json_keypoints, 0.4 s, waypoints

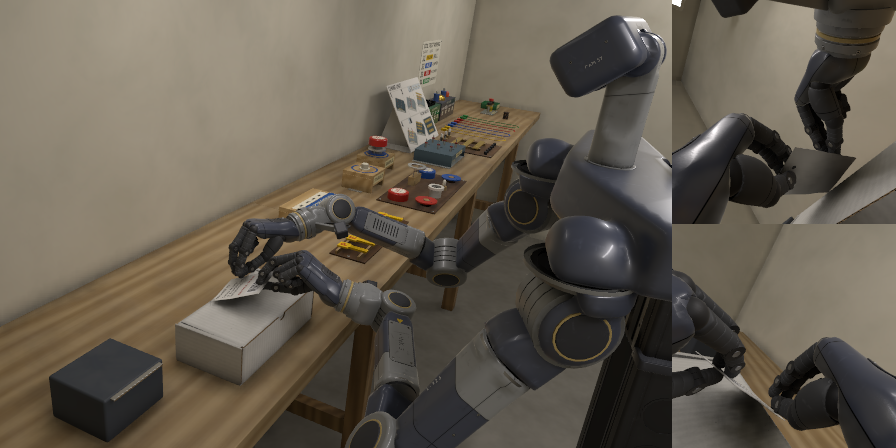R 610 -55 980, 37 54 -76, 63 46 63, 0, tips 15 41 124, 24 50 125, 6 50 125, -10 41 60, -21 41 54. L 543 -14 990, 90 19 -38, -40 9 -91, 0, tips 15 -42 123, 23 -56 124, 6 -52 126, -10 -43 56, -22 -41 51. Base. Camera 237 868 1495, 19 -91 -38, -97 -24 9
{"right": {"points": [565.9, -119.8, 1071.2, 604.0, -59.6, 974.1, 616.5, -50.4, 986.8], "thumb": [15.3, 41.1, 123.9], "index": [23.6, 50.1, 125.3], "middle": [6.4, 49.7, 125.2], "ring": [-9.6, 41.4, 60.1], "little": [-21.1, 40.6, 54.5]}, "left": {"points": [434.1, -37.0, 1035.1, 538.6, -12.8, 980.5, 546.7, -14.6, 998.7], "thumb": [14.8, -41.9, 123.2], "index": [23.1, -56.0, 124.3], "middle": [6.0, -52.3, 125.7], "ring": [-10.3, -42.5, 56.4], "little": [-21.8, -41.4, 51.3]}, "base": [0.0, 0.0, 0.000]}

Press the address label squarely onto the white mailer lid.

{"right": {"points": [567.1, -91.5, 1040.5, 605.5, -31.3, 943.5, 618.0, -22.2, 956.2], "thumb": [15.3, 44.4, 122.7], "index": [23.6, 48.5, 125.0], "middle": [6.3, 48.4, 124.6], "ring": [-9.8, 41.1, 60.0], "little": [-20.8, 40.6, 54.6]}, "left": {"points": [426.2, -35.7, 1013.2, 530.5, -10.7, 958.4, 538.6, -12.5, 976.6], "thumb": [14.1, -43.8, 122.5], "index": [22.9, -54.2, 123.7], "middle": [6.0, -50.7, 125.1], "ring": [-10.6, -42.4, 56.1], "little": [-21.3, -41.0, 51.6]}, "base": [0.0, -0.1, 0.000]}
